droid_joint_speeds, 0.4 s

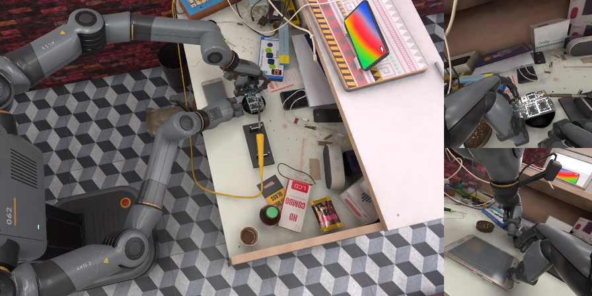R joints 52 0 -64 63 -6 -51 86, 639 220 34, 28 31 -91, 94 10 32, 44, tips 17 16 124, 26 77 125, 6 77 125, -15 77 121. L joints 59 55 -66 52 -85 37 -158, 737 265 35, 2 -37 -93, -98 -21 7, 28, tips 17 -17 108, 27 -77 109, 6 -45 64, -14 -43 56. Torso joints 567. Camera 531 -257 1033, 6 33 -94, 98 -21 -1

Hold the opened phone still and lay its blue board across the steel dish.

[0.00, 0.00, 0.00, 0.00, 0.00, 0.00, 0.00, 0.54, -0.002, 0.002, 0.000, 0.000, 0.000, 0.000, 0.000, 0.000, 0.000, 0.000, 0.000, 0.000, 0.03, -0.02, -0.03, 0.03, -0.06, -0.01, 0.10, 0.87, 0.000, 0.000, 0.000, 0.000, 0.000, 0.000, 0.000, 0.000, 0.000, 0.000, 0.000, 0.000, 0.000]
